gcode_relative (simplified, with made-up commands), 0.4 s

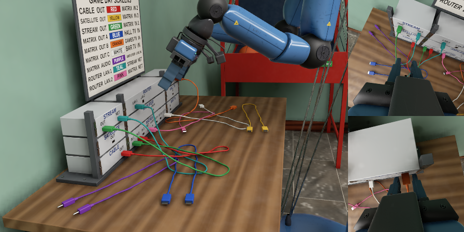R 626 -159 153, 51 0 -86, 1 -100 0, 32. L 483 423 253, 56 10 -82, 17 -99 0, 27. Base. Camera 168 1279 446, 31 -90 -30, -95 -31 -6

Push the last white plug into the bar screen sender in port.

T1 G91 G1 X-5.0 Y0.4 Z4.4 A0.0 B0.0 C0.0 S31.8
M100 (base) -0.4 -0.1 0.0
